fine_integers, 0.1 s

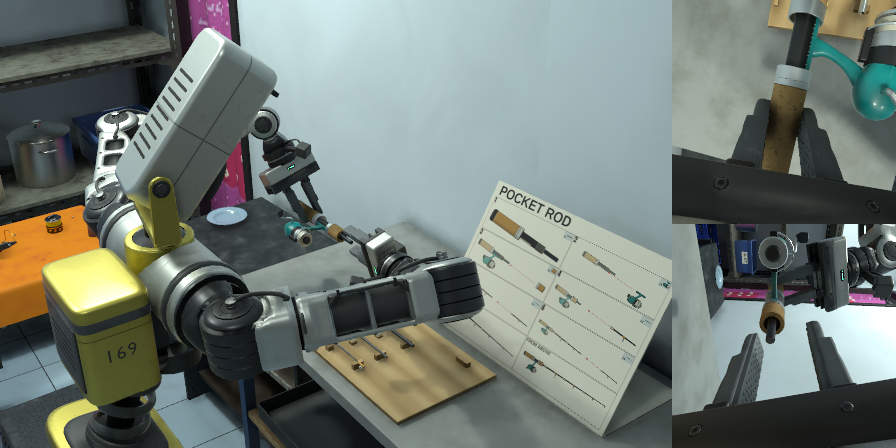R 459 103 171, 2 100 0, -27 0 96, 38. L 467 274 162, 23 -39 -89, -97 2 -26, 25. Base. Camera -353 -1099 936, 48 75 -45, 83 -55 -3
45859,10344,17067,-2666,20647,20679,3837,46705,27405,16250,20149,-21634,6967,2474,0,0,0

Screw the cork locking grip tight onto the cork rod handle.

45834,9547,16966,-6031,18410,18350,3837,48170,27416,13291,20225,-21478,6785,32,0,-4,0
